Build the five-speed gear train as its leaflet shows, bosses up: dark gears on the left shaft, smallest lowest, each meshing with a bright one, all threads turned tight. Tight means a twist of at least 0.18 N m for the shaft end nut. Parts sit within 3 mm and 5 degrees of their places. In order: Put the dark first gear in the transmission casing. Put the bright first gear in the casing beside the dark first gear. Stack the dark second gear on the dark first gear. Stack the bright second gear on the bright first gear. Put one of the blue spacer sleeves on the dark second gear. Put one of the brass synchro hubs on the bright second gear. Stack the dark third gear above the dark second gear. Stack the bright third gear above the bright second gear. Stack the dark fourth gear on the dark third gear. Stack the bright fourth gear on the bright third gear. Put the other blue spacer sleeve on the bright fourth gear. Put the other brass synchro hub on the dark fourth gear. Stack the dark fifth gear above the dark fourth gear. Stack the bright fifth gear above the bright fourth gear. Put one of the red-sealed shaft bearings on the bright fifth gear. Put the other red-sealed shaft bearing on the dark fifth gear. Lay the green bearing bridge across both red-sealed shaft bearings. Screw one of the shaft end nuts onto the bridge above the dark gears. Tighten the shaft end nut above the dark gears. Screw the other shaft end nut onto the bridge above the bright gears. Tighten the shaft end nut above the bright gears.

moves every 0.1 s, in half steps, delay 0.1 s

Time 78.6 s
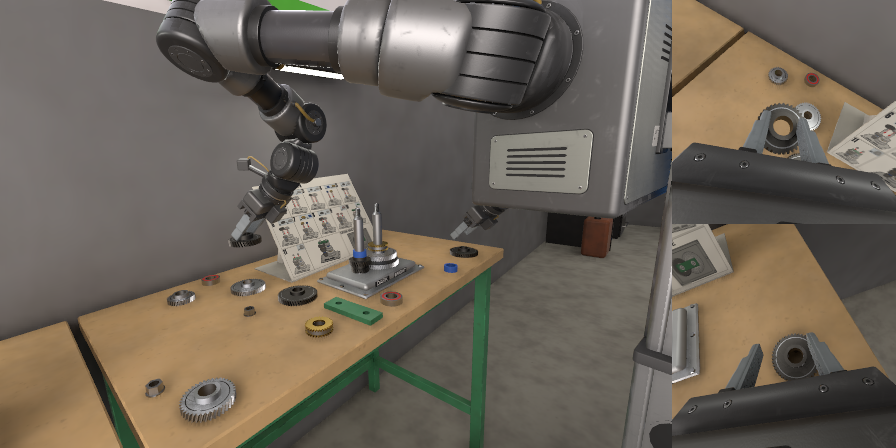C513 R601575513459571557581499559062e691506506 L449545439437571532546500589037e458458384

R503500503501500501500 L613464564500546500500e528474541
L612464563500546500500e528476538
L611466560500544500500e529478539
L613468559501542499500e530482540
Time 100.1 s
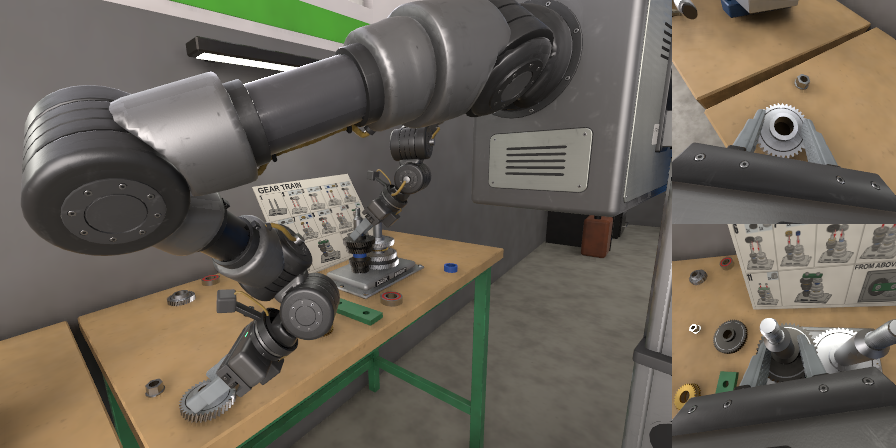C513 R514559469439570537551500586037e578471489 L447586359421561506507500600052e458503317

L500502500500500497460
hold
R510496496 L500488500
R528490488 L500468500
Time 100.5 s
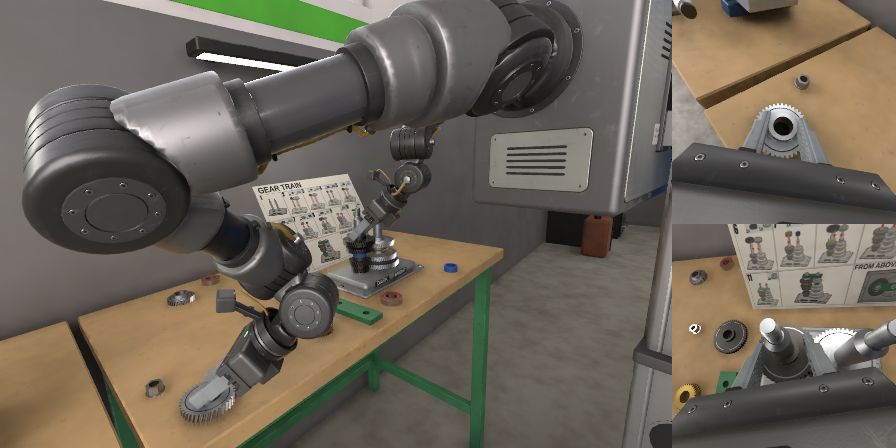C513 R514559469439570537551500586051e578471489 L447586360421561506507500600038e458503317

R556488485499494499500 L500436500
R589494488500484500509 L504412499
R605504501500476500500 L503412506
R601518511500472500500 L498434520
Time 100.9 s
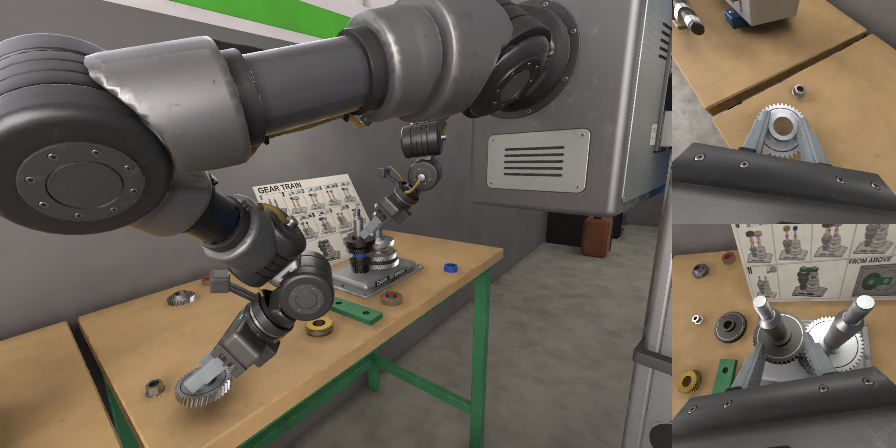C513 R524557467438571534547500588051e581469491 L447577359422562505507500600038e460495307

R589526520499470499500 L492456528
R581530523499470499500 L485474541
R575526525500470500500 L480486553
R573524526500470503500e715600562 L479494563
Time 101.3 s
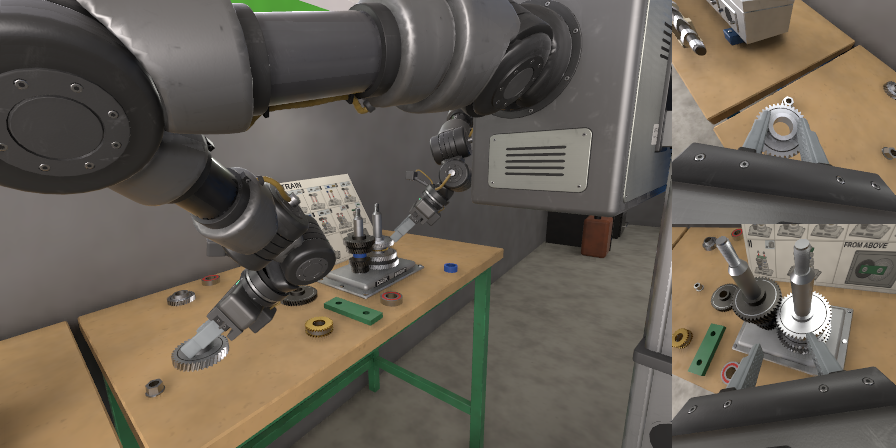C513 R542562470433571521530500595060e607479511 L446568364422562505507500600038e462490302

R574526527500468503500e707584536 L476498571
R591534529500462503500 L471502594
R608542529499458501500 L465504619
R612544522500460503500 L469502636
